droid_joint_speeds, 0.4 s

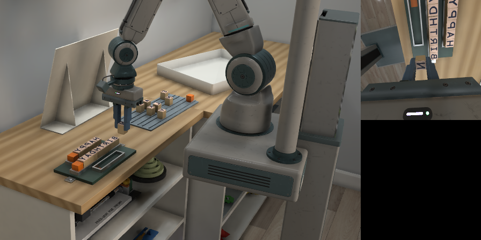R joints 8 25 27 134 -26 26 -42, 401 97 900, 0 0 -100, 99 -13 0, 21. Torso joints 543. Base. Camera -176 1294 1505, 29 -87 -40, -94 -34 5

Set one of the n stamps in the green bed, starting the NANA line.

[-0.35, 0.15, -0.15, -0.05, -0.14, -0.10, 0.32, 0.90, 0.000, 0.000, 0.000, 0.000]
